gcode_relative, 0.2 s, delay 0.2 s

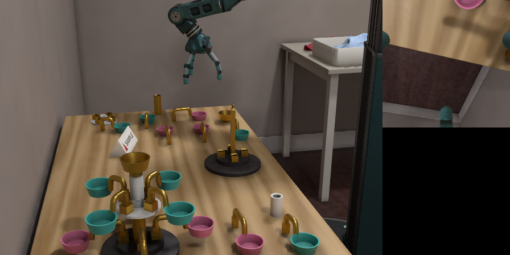R 529 -89 141, 0 0 -100, 100 4 0, 139, tips 0 -78 153, 67 39 153, -67 39 153. Base. Camera 266 1739 598, 15 -93 -34, -99 -15 -2

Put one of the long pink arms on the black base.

G91 G1 X-0.3 Y8.1 Z-4.5 A0.1 B-0.4 C10.8 S110.2
M100 (thumb) 0.0 2.5 -0.1
M100 (index) -6.0 -3.4 -0.1
M100 (middle) 6.0 -3.4 -0.1
